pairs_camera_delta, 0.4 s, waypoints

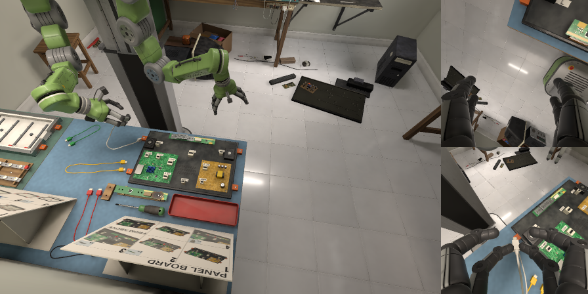R -394 -127 855, 49 10 86, 65 61 -44, 44, tips 18 -30 130, 18 30 131, -18 14 146, -18 -9 143. L 42 -194 949, 21 41 88, -95 31 9, 126, tips 18 74 147, 18 -74 147, -18 -74 147, -18 74 147. Base. Camera 825, 1 -55 -83

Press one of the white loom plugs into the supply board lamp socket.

R: position x=-3 y=-1 z=+0 grip=-1 index index_x=+0 index_y=+0 index_z=+0 middle middle_x=+0 middle_y=-19 middle_z=-9 ring ring_x=+0 ring_y=+17 ring_z=-8 | L: position x=-3 y=-1 z=-1 | base forward=+0 left=+25 turn_left=+0.0
